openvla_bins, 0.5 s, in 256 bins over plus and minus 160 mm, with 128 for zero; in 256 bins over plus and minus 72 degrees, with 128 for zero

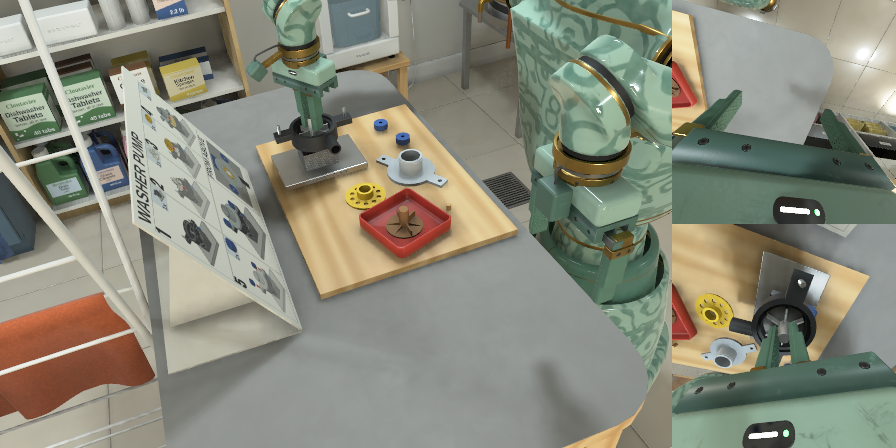R -43 -185 1055, 12 74 66, -74 -37 56, 15. L 262 35 661, 11 74 66, 31 60 -74, 110. Base. Camera 658, -11 -75 -66

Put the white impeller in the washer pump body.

128 129 128 128 128 128 74 128 128 128 128 128 128 255 128 128 128
